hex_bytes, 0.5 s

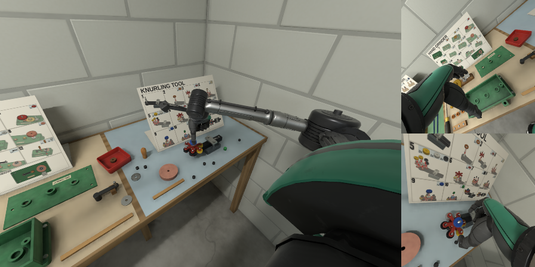R -5 386 491, 0 100 0, 10 0 99, 46, tips 15 6 121, 15 90 124, 6 43 74, -10 40 66, -21 39 59. L -458 267 74, 0 100 0, 61 0 -79, 96, tips 15 12 123, 21 -106 124, 4 -106 125, -13 -107 122, -28 -104 102. Base. Head -38 34. Camera 1369, 3 61 79, 100 -4 0

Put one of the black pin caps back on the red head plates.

70575D8CF7F97FD9F9D2C8118BB78881C71E774800800800800800800800800800800800800800800800000800800800800800800800800800800800800800800800800800800800800
